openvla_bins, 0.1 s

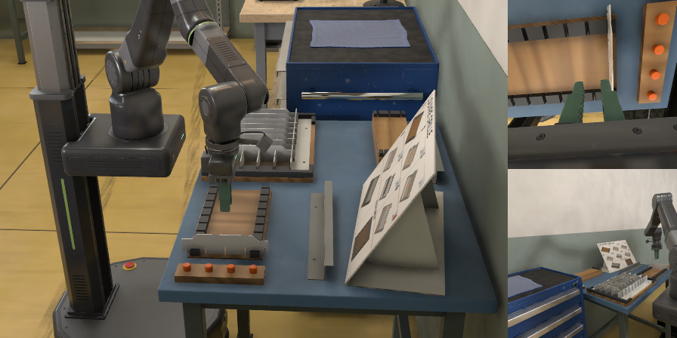R -59 70 1501, 2 89 46, -9 46 -88, 20. Base. Camera 853, -3 -89 -45

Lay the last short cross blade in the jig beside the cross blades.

127 136 126 128 128 128 46 128 128 128
